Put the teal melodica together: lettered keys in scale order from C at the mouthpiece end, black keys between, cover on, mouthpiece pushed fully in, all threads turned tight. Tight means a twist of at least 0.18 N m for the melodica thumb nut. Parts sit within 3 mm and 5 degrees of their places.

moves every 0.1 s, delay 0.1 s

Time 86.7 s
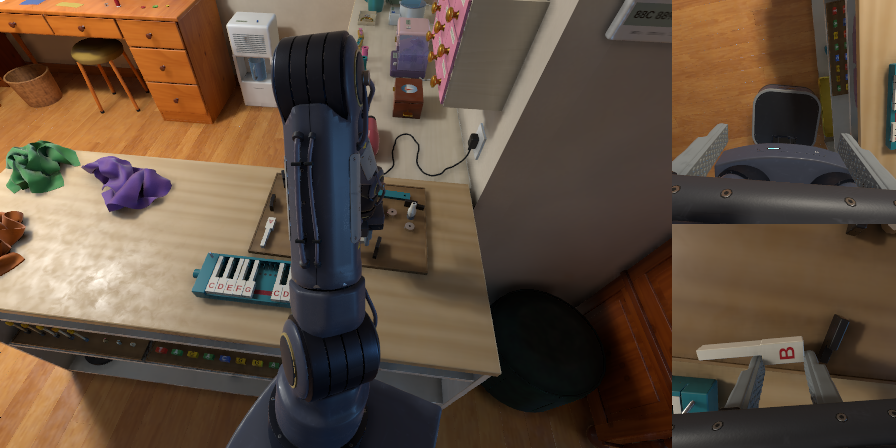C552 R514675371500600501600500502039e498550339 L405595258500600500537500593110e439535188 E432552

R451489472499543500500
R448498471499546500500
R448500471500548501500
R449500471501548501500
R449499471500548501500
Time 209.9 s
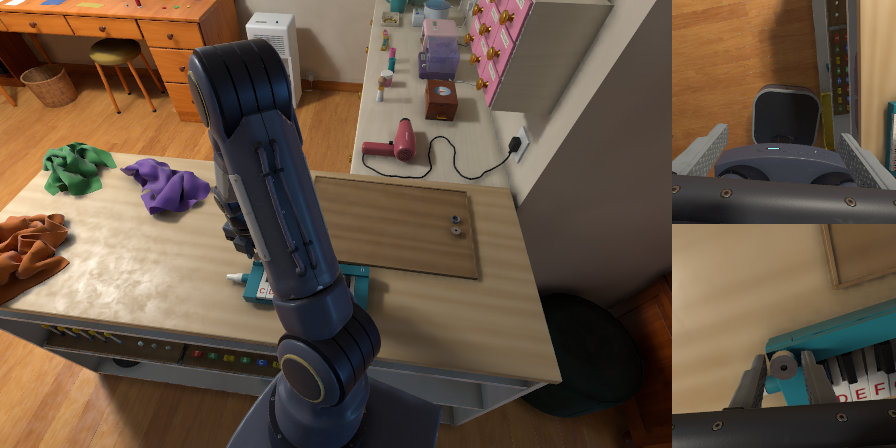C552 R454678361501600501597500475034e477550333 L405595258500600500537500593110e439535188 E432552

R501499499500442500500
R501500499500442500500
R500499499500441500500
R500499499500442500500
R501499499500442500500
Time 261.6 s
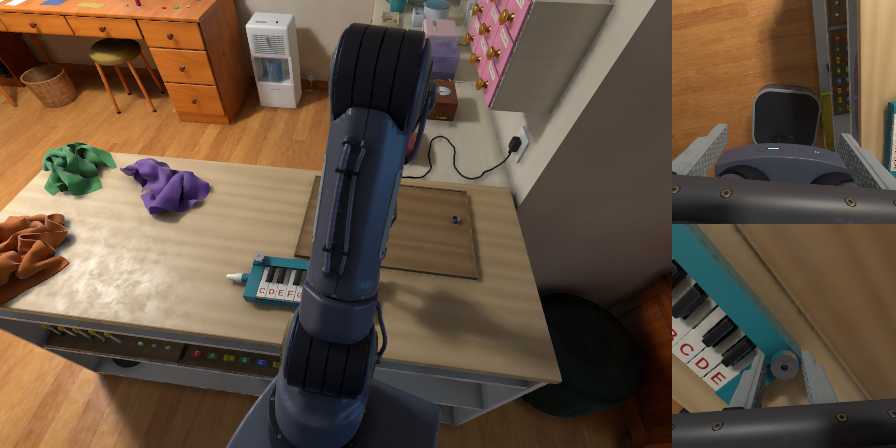C552 R519678353499600500566501575034e514545330 L405595258500600500537500593110e439535188 E432552

R500500499500442500500
R500500499500441500500
R500499499500441500500
R501499499500442500500
R501499499501442500500
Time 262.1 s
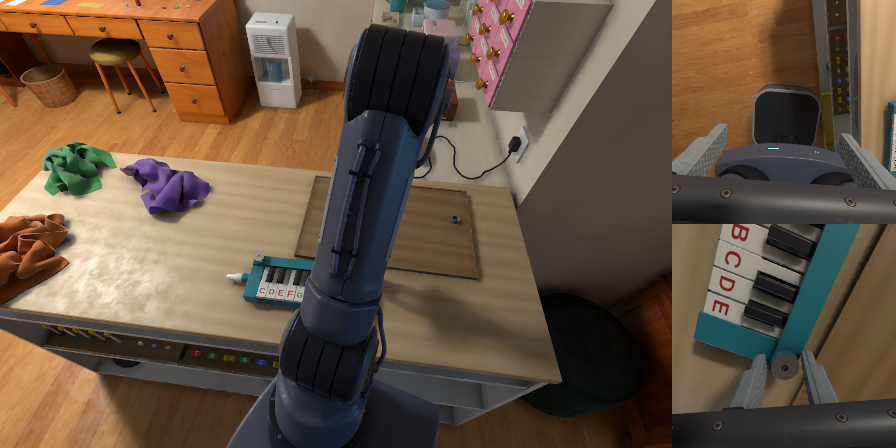C552 R519678352500600499459501591034e518545329 L405595258500600500537500593110e439535188 E432552

R501499499501440500500
R500499499500441500500
R500500499500445500500
R500500499500465500500
hold
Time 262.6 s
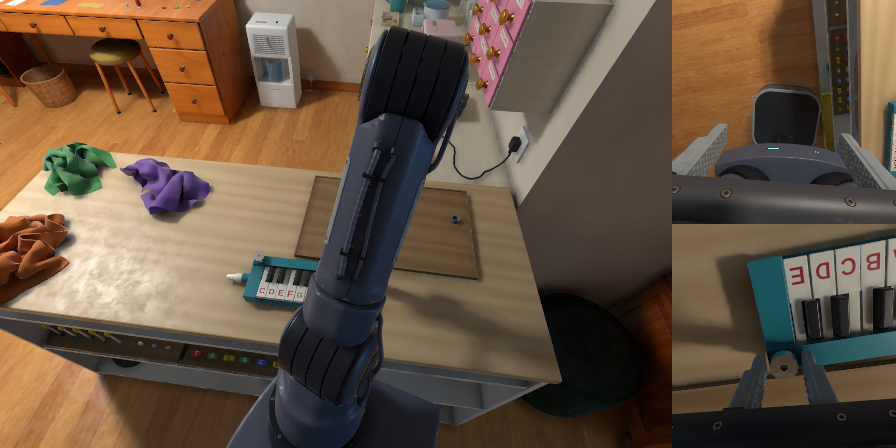C552 R519678352501600500401501514034e521545327 L405595258500600500537500593110e439535188 E432552

R500499499500498500500
hold
R501499499500500500494
hold
hold
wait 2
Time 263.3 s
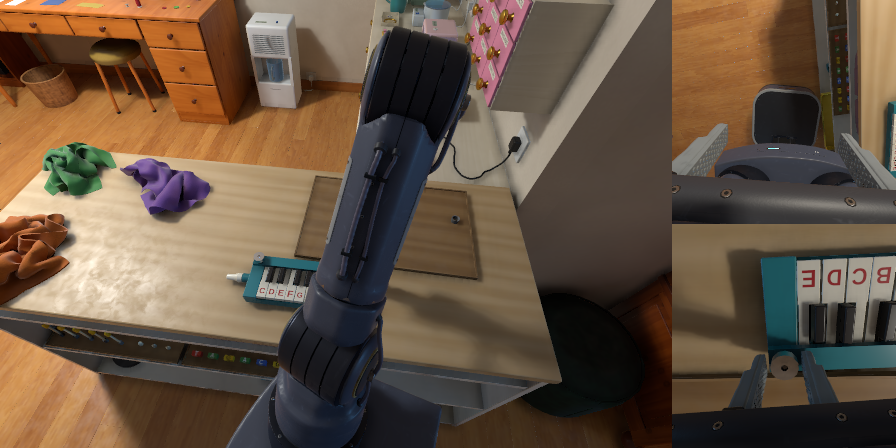C552 R519678352501600500400501508029e522545327 L405595258500600500537500593110e439535188 E432552

R500499499500500500494
hold
R500499499500500500494
hold
R500499499500500500494
R500499499500504500500
R500499499500524500500
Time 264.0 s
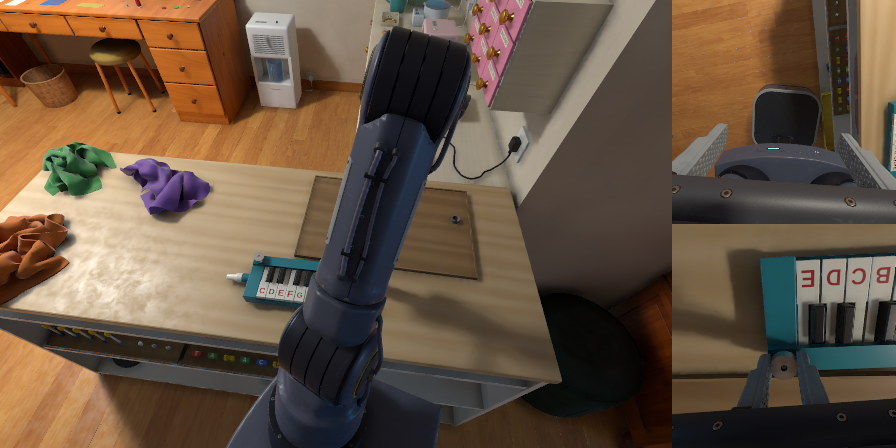C552 R519678352501600500400501509024e522545327 L405595258500600500537500593110e439535188 E432552

R500499499500545500500
R500499499500557500500
R501499499500559500500
R501499499500560500500
R501499499500558500500
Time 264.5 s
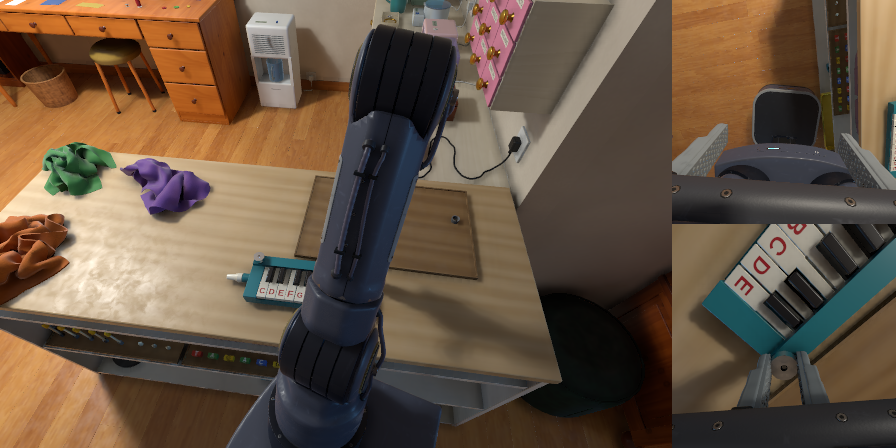C552 R519678352500600499441501581024e519545328 L405595258500600500537500593110e439535188 E432552

R501499499500558500500
R501499499500559500500
R501499498500558500500
R501499498500559500500
R501499498500558500500
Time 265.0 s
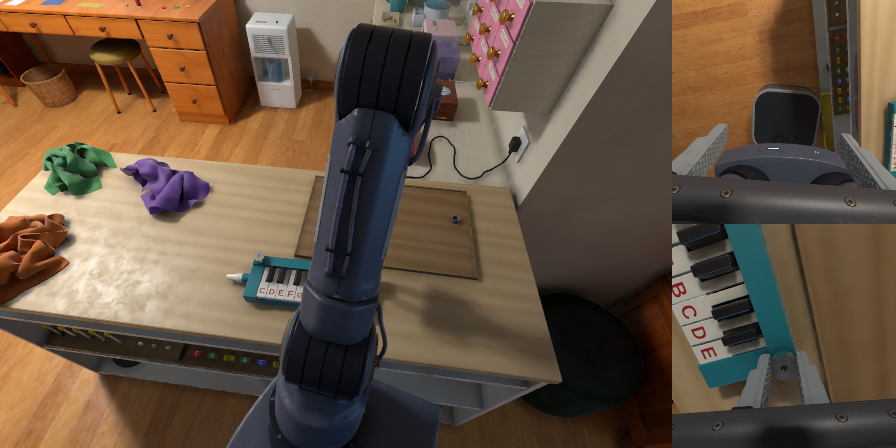C552 R519678352499600500540501591024e515545329 L405595258500600500537500593110e439535188 E432552

R501499498500560500500
R501499498500559500500
R501499498500558500500
R501499498500559500500
R500499498500559501500
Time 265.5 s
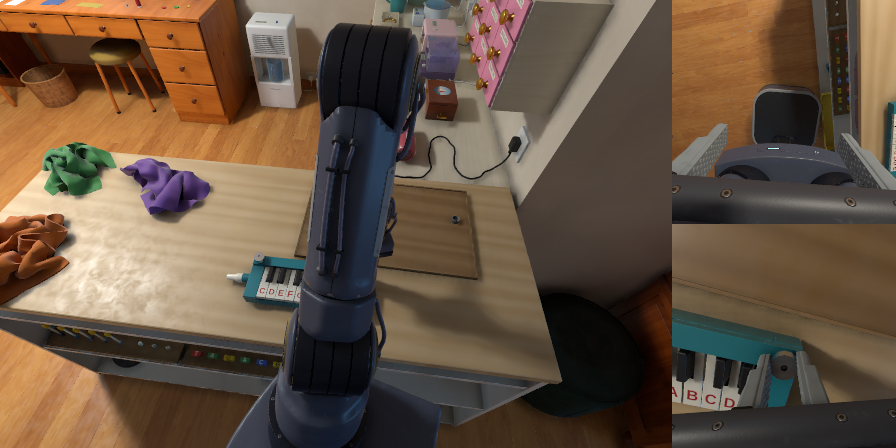C552 R519678352499600501600501509024e511545330 L405595258500600500537500593110e439535188 E432552

R500499498500559501500
R500499499500558501500
R500499499500560501500
R500499499500559501500
R499499499500558501500
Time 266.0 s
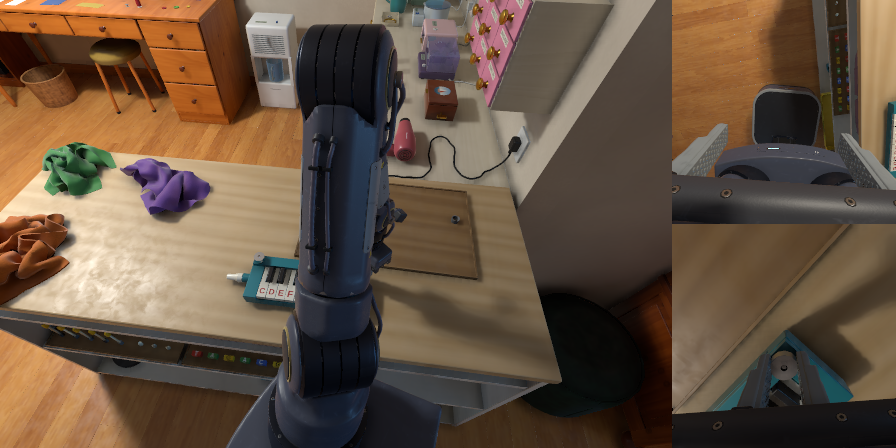C552 R519678352500600501557501418024e506545332 L405595258500600500537500593110e439535188 E432552

R499499499500559501500
R499499499500558501500
R499499499500558500500
R499499499500559500500
R499499500500555500500e487503504
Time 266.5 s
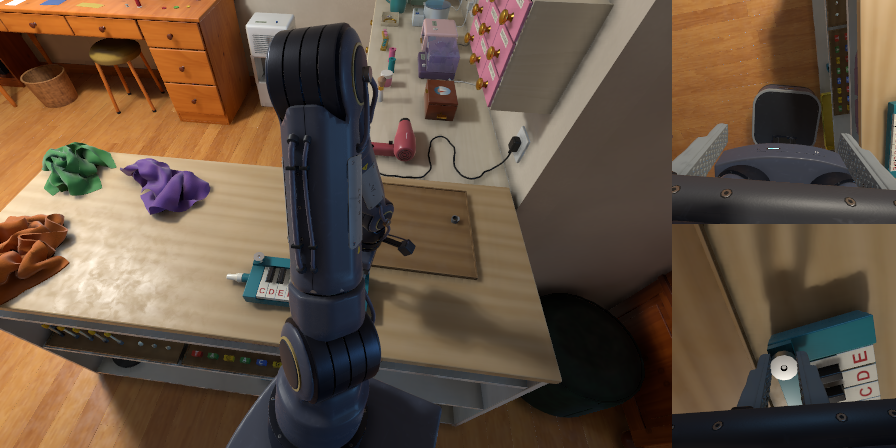C552 R519678352501600501456501410024e498546334 L405595258500600500537500593110e439535188 E432552

R500499499500536500500
hold
hold
R500499499501500500500
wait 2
R500499499500500500510
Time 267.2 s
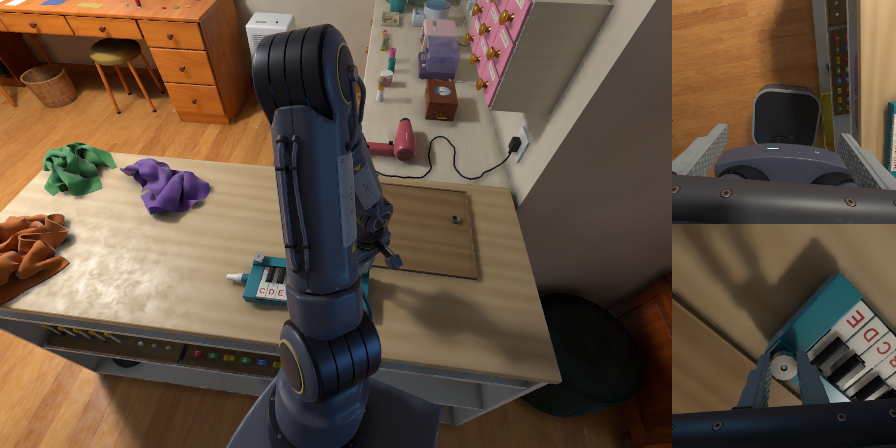C552 R519679352501600500423501436024e495547335 L405595258500600500537500593110e439535188 E432552

hold
hold
hold
R501499499501496500500
R501500499500476500500
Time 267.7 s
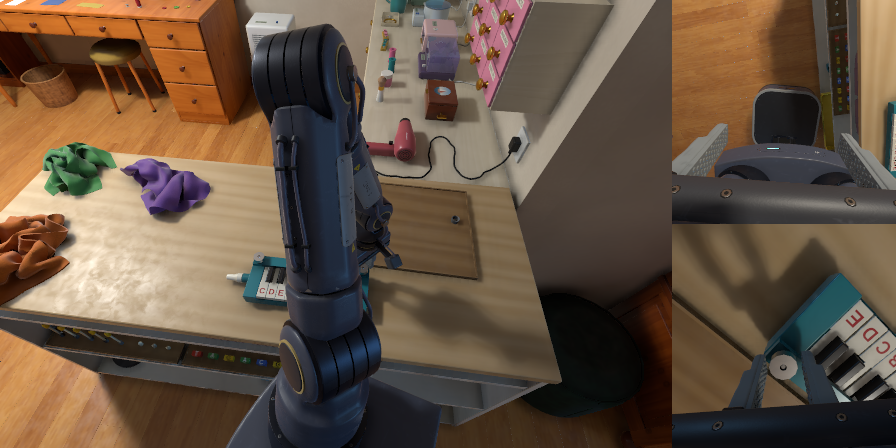C552 R519678352501600500423501436034e495547335 L405595258500600500537500593110e439535188 E432552

R501500499500454500500
R501499499500443500500
R500499499500442500500
R500499499500440500500
R501499499500441500500
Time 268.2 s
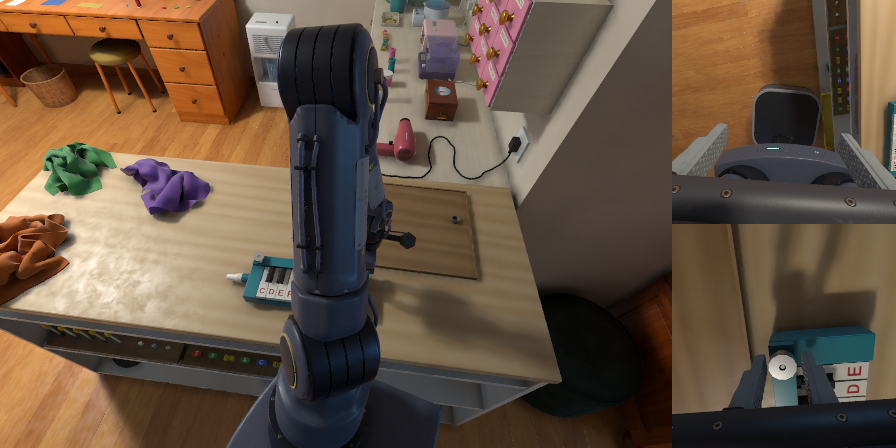C552 R519679352500600501498501400034e501546333 L405595258500600500537500593110e439535188 E432552

R501499499500440501500
R500499499500439501500
R500499499500439500500
R500499499501442500500
R500499499501440500500
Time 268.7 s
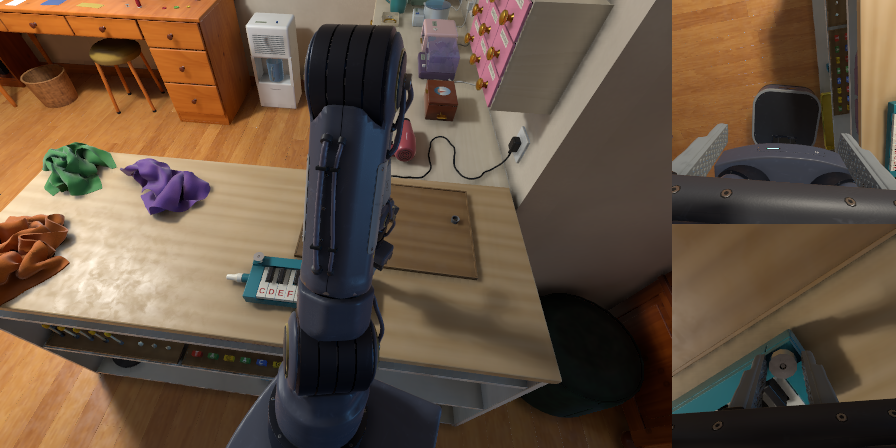C552 R519678352499600501587501452034e508545332 L405595258500600500537500593110e439535188 E432552

R501500499500441500500
R500500499500441500500
R500499498500442500500
R500499498500440500500
R501499499500440500500
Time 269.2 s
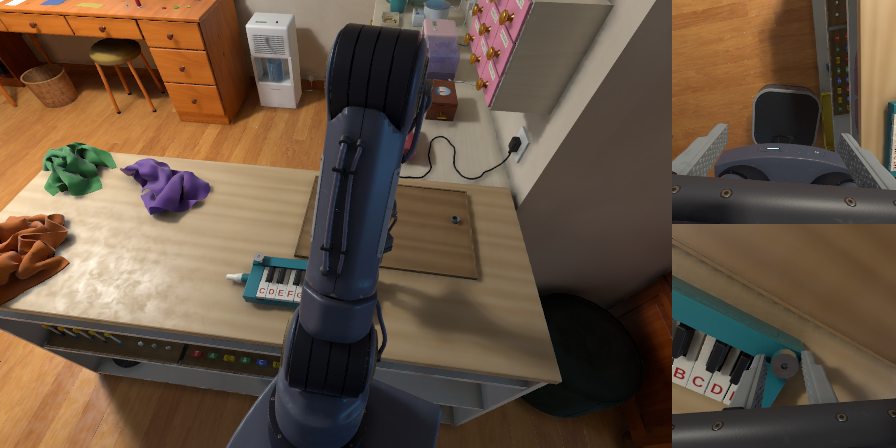C552 R519678352499600500585501553034e513545330 L405595258500600500537500593110e439535188 E432552

R501500499500441500500
R500499499501442500500
R500499499501441500500
R501499499500440500500
R501500499500440500500
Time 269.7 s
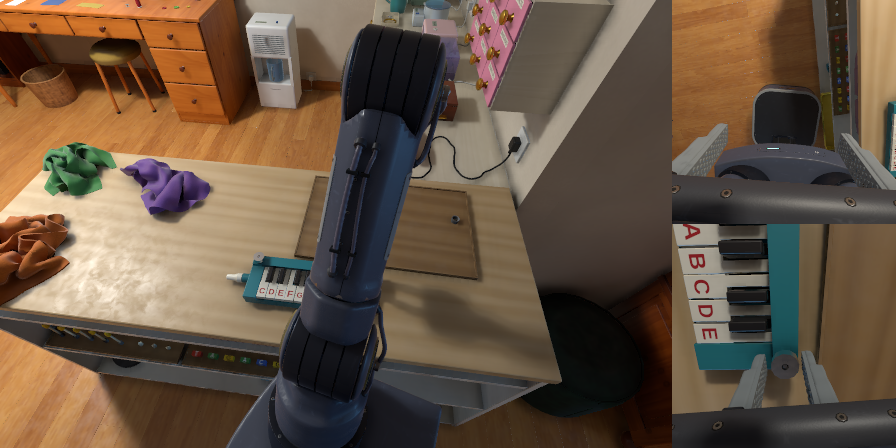C552 R519678352499600499506501600034e517545329 L405595258500600500537500593110e439535188 E432552

R500500499500444500500
R500499499501463500500
hold
hold
hold
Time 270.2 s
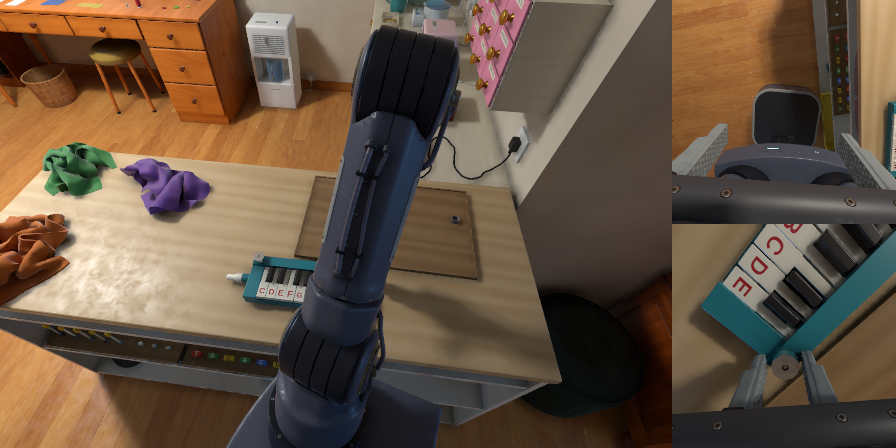C552 R519678352500600499436500577034e520545328 L405595258500600500537500593110e439535188 E432552

R500499499500500500494
hold
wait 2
R501500499500500500494
R501500499500500500494
R501499498500500500494
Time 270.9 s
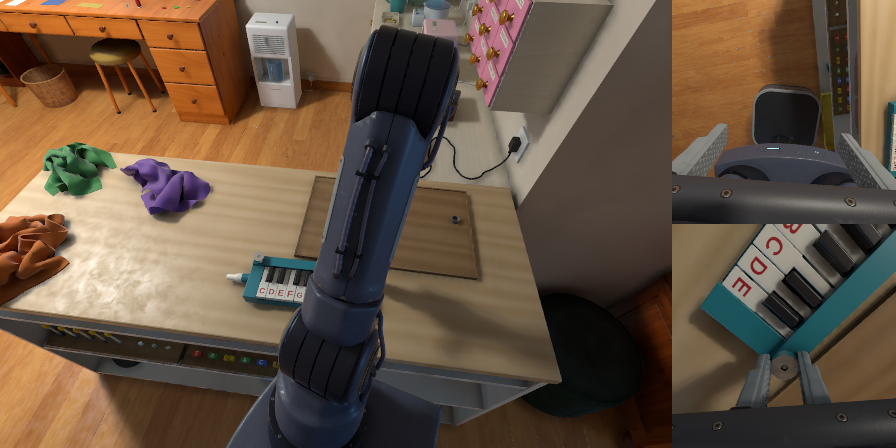C552 R519678352500600499435501576025e520545328 L405595258500600500537500593110e439535188 E432552

hold
R501499498500514500500
R501500498500537500494
R501500498500555500500
R501499498500561500500
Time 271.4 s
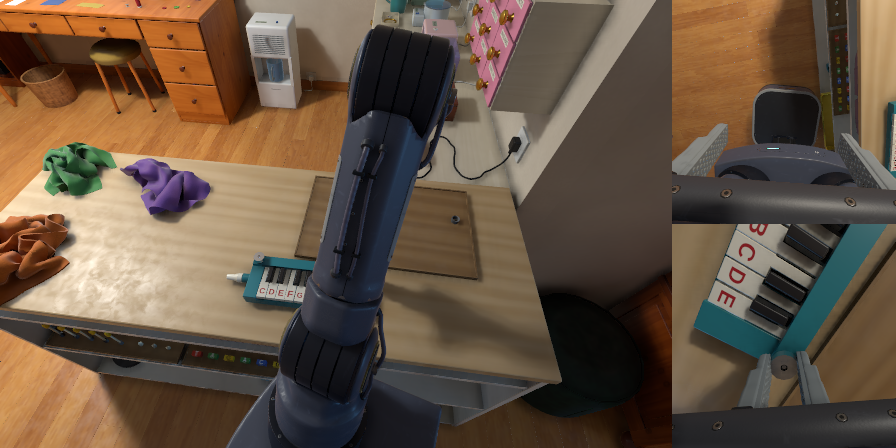C552 R519679352500600499464500593024e519545329 L405595258500600500537500593110e439535188 E432552

R501499498500562500500
R501499498500563500500
R501500498500562500500
R501500498500562500500
R501500498500562500500
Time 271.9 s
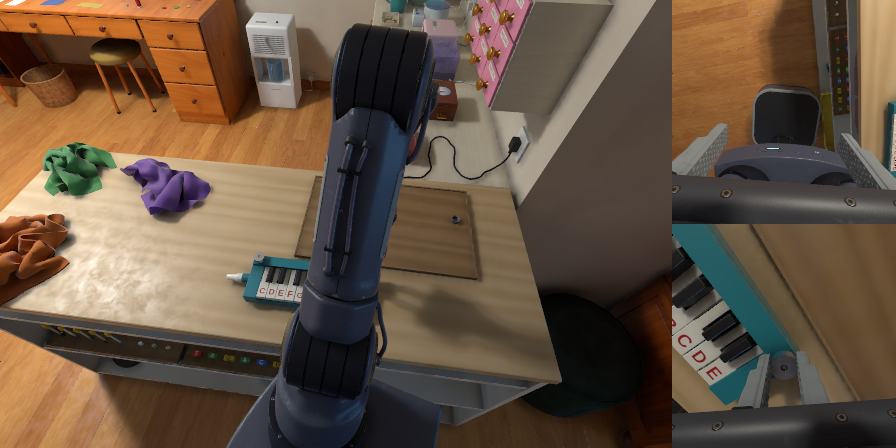C552 R519679352499600500559500581024e514545330 L405595258500600500537500593110e439535188 E432552

R501500498500562500500
R501500498500561500500
R501499498500562500500
R500499498500562500500
R500500498500561500500
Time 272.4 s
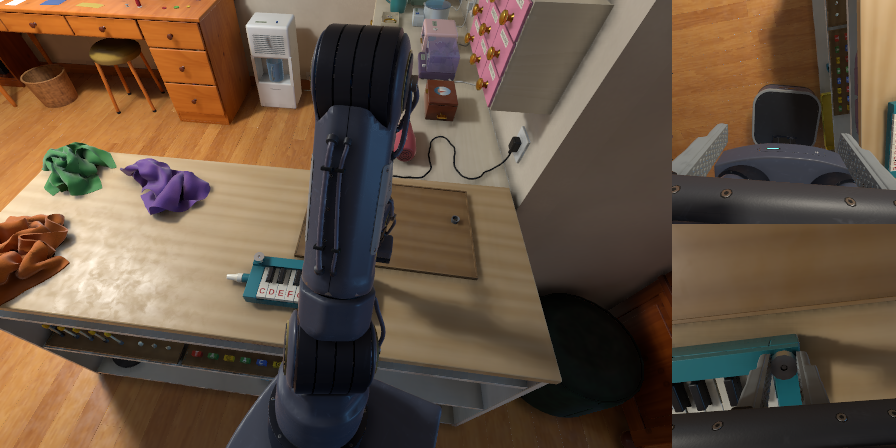C552 R519679352500600501596501473024e509545331 L405595258500600500537500593110e439535188 E432552

R500499498500561500500
R500499498500562500500
R500499498500562500500
R500499499500561500500
R500499499500550500500
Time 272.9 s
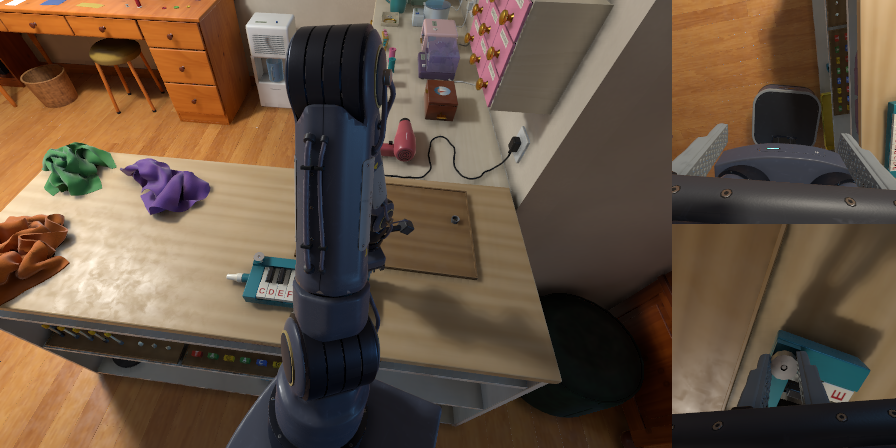C552 R519679352500600501520500402024e503546333 L405595258500600500537500593110e439535188 E432552

R500499500500526500500
hold
R501499500501502500504
hold
hold
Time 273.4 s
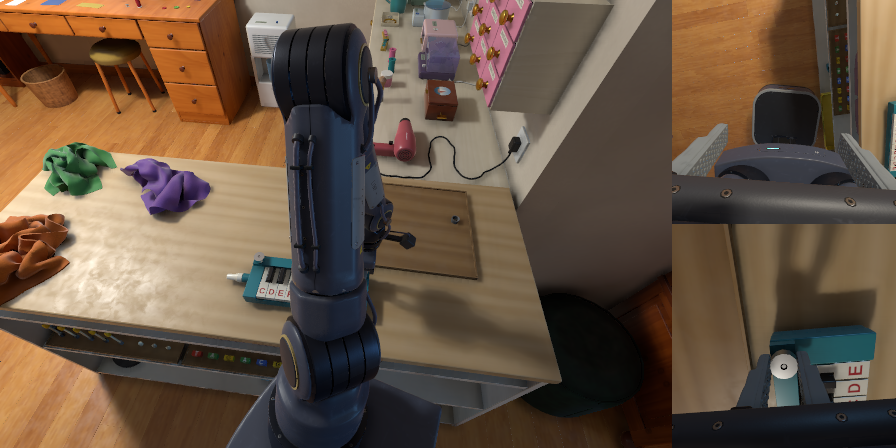C552 R519679352500600500487500401025e499546334 L405595258500600500537500593110e439535188 E432552

hold
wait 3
R500499500500500500510
R500499500500500500509
hold
R501500498
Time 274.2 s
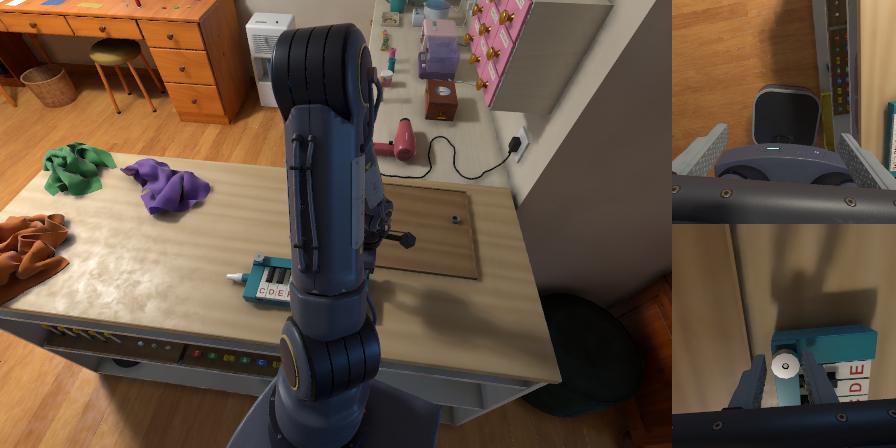C552 R519679352500600500486500401035e499546334 L405595258500600500537500593110e439535188 E432552

hold
hold
R500499499
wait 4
R499485499501498500500
R497472499501494500500
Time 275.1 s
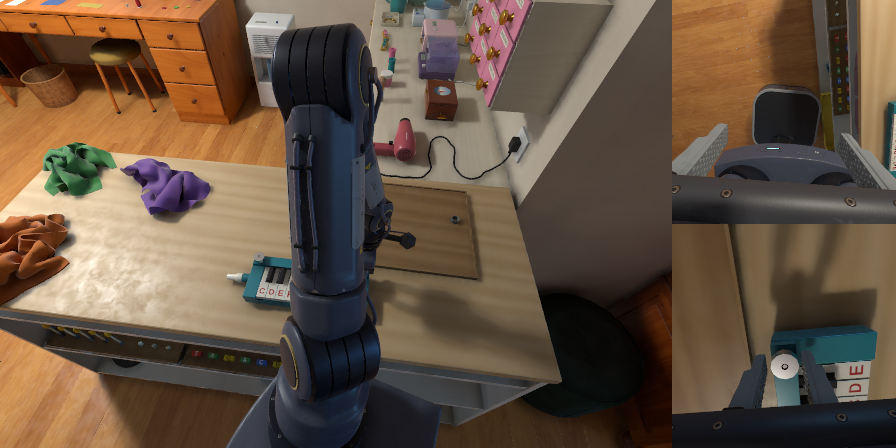C552 R519679352501600500486500401034e499546334 L405595258500600500537500593110e439535188 E432552

R489467497500484500500e513477458
R481470495499475500500
R476473494499468500500
R469479492500462500500
R462482492500455500500
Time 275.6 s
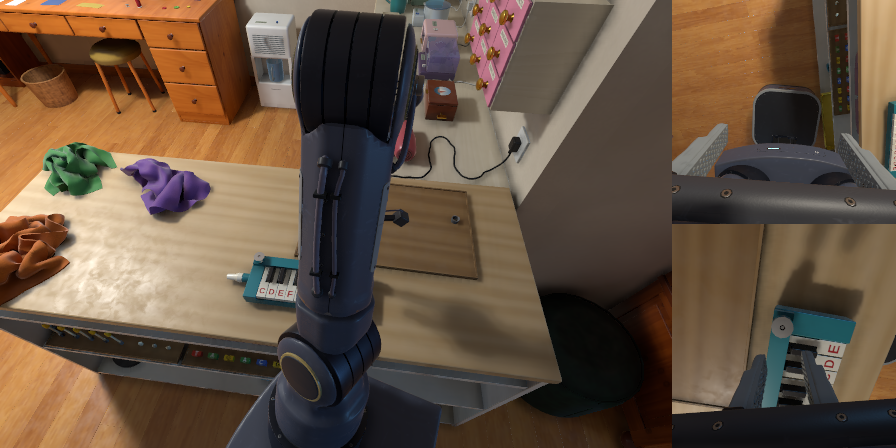C552 R513666351500600500513500401034e509537314 L405595258500600500537500593110e439535188 E432552

R459483492500452500500
R459483492499453500500
R456482491500452500500
R456483491500454500500
R461485491499463500500
